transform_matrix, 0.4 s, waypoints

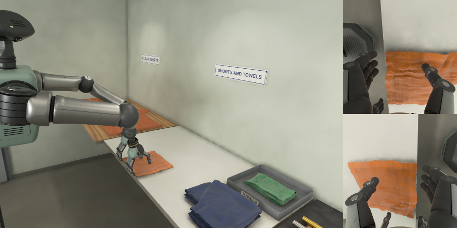R 597 -31 51, 27 -2 -96, -96 2 -27, 97, tips 0 -58 145, 23 57 147, 0 57 147, -23 57 146. L 603 149 42, 3 0 -100, 100 -3 3, 101, tips 0 60 144, 23 -58 146, 0 -58 146, -23 -58 146. Base. Camera 98 -1042 722, 54 79 -30, 83 -55 5
right matrix: -0.021 -0.963 0.269 0.597 -1.000 0.017 -0.020 -0.031 0.015 -0.270 -0.963 0.051; gripper: 0.097; thumb: 0.000 -0.058 0.145; index: 0.023 0.057 0.147; middle: 0.000 0.057 0.147; ring: -0.023 0.057 0.146
left matrix: 0.028 0.999 0.029 0.603 1.000 -0.028 0.003 0.149 0.004 0.028 -1.000 0.042; gripper: 0.101; thumb: 0.000 0.060 0.144; index: 0.023 -0.058 0.146; middle: 0.000 -0.058 0.146; ring: -0.023 -0.058 0.146
base: 0.000 0.000 0.000

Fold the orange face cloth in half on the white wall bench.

right matrix: -0.003 -0.960 0.279 0.576 -1.000 -0.002 -0.019 -0.032 0.019 -0.279 -0.960 0.034; gripper: 0.100; thumb: 0.000 -0.059 0.145; index: 0.023 0.058 0.146; middle: 0.000 0.058 0.146; ring: -0.023 0.058 0.146
left matrix: 0.012 0.990 0.138 0.577 1.000 -0.012 0.003 0.150 0.005 0.138 -0.990 0.030; middle: 0.000 -0.058 0.147
